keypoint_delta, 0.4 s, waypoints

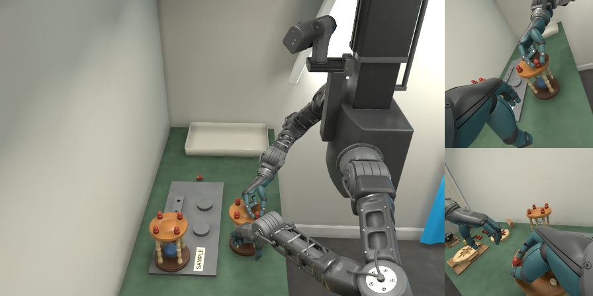R 108 1001 1070, 14 67 -73, -98 -1 -20, 6, tips 16 33 124, 16 62 125, 7 45 63, -10 43 55. L 73 1008 915, 0 100 1, 53 1 -85, 66, tips 15 -7 124, 21 -87 126, 4 -88 125, -12 -88 122. Base. Camera 1184, -1 56 83, 100 1 0

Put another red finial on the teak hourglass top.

R504478475494540548485540546t500497500i500503500m500500500r500500500 L500500500502500496497500503t500501500i501500500m500500500r500500500
